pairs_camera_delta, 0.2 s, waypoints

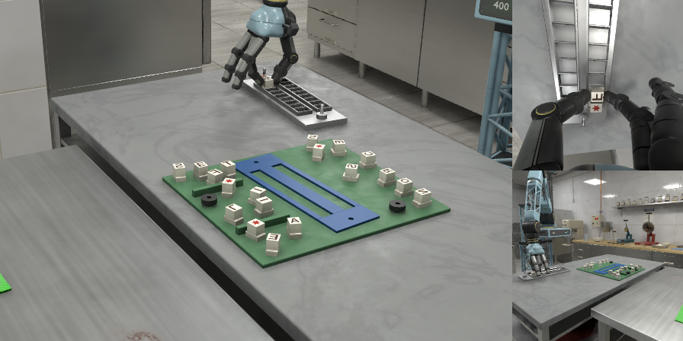R 28 -228 2030, -9 92 37, -89 9 -45, 19, tips 0 -23 175, 30 96 176, 0 19 178, -30 95 177. Camera 702, 2 -91 -42

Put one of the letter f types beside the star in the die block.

position x=+0 y=+0 z=+0 rotation rx=+0.1 ry=+0.0 rz=+0.2 grip=+3 thumb thumb_x=+0 thumb_y=-2 thumb_z=+0 index index_x=+0 index_y=-1 index_z=+0 middle middle_x=+0 middle_y=+2 middle_z=+0 ring ring_x=+0 ring_y=+1 ring_z=-1
